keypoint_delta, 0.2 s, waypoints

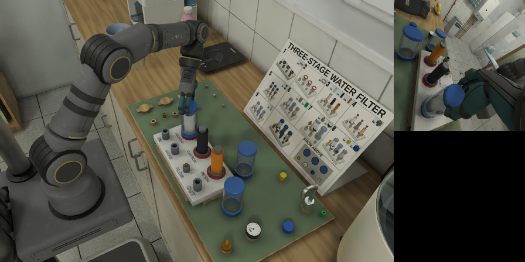R -28 651 729, -1 100 1, -29 0 -96, 49, tips 12 8 104, 18 69 106, 4 70 105. Base. Camera 822, 0 72 69, 100 1 0

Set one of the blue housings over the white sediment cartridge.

R501500500499501482498500517t501507500i499496500m500498500 B501499500
